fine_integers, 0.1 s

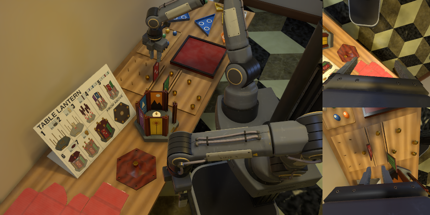R 377 -464 1021, 0 0 -100, -70 72 1, 30. L 435 222 1124, 0 0 -100, 0 100 0, 110. Base. Camera 556 573 1987, -12 -60 -79, -98 20 0
37729,-46398,102130,11802,-29106,-83,3009,43482,22156,112382,0,-31396,8,11000,0,0,0

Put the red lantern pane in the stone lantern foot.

37038,-50402,99928,13708,-28330,-26,3009,43491,22113,112385,0,-31405,4,11000,0,5,5
